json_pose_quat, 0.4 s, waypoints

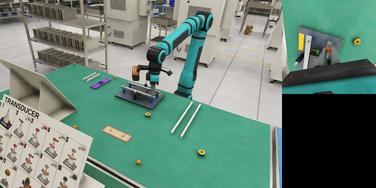R 437 -213 888, 0 0 -100, 99 16 0, 15. Camera 1453 -149 1460, -86 -11 -50, -16 99 6
{"arm": {"position": [0.437, -0.213, 0.888], "rotation": [0.001, 0.646, 0.763, -0.001], "gripper": 0.015}}

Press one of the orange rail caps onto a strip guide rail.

{"arm": {"position": [0.437, -0.212, 0.875], "rotation": [0.002, 0.646, 0.763, -0.001], "gripper": 0.000}}
